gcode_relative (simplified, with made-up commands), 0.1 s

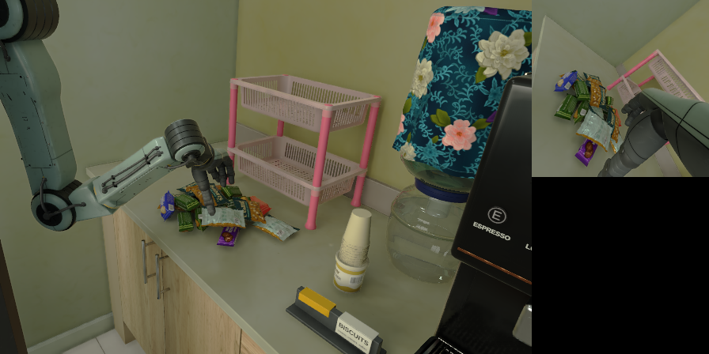R 397 -229 179, 31 -11 -95, 83 52 21, 104, tips 19 -13 148, 24 125 149, 5 95 144, -16 104 145. Base. Camera -292 -818 632, 77 49 -40, 56 -82 8

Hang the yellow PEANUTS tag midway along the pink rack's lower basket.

G91 G1 X0.0 Y0.0 Z0.0 A0.0 B0.0 C0.0 S80.4
M100 (middle) 0.3 -1.2 -9.0
M100 (ring) 0.9 -3.7 -19.5
